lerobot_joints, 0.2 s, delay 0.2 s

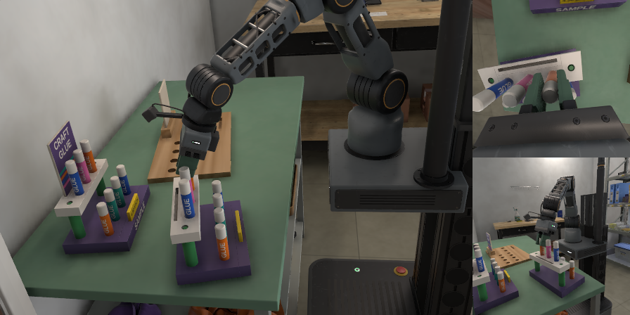R joints -42 24 95 -16 43 38, 484 330 180, 38 8 -92, 23 -97 1, 20. Torso joints 465. Base. Camera 197 1151 678, 18 -85 -49, -98 -15 -10
{"j1.pos": -41.7, "j2.pos": 23.7, "j3.pos": 94.7, "j4.pos": -16.2, "j5.pos": 42.7, "j6.pos": 38.5, "grip.pos": 21, "t1.pos": 464.9, "forward.pos": 0.0, "left.pos": 0.0, "turn_left.pos": 0.0}

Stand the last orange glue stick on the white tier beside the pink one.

{"j1.pos": -41.7, "j2.pos": 23.7, "j3.pos": 94.7, "j4.pos": -16.2, "j5.pos": 42.7, "j6.pos": 38.5, "grip.pos": 37, "t1.pos": 464.9, "forward.pos": 0.0, "left.pos": 0.0, "turn_left.pos": 0.0}
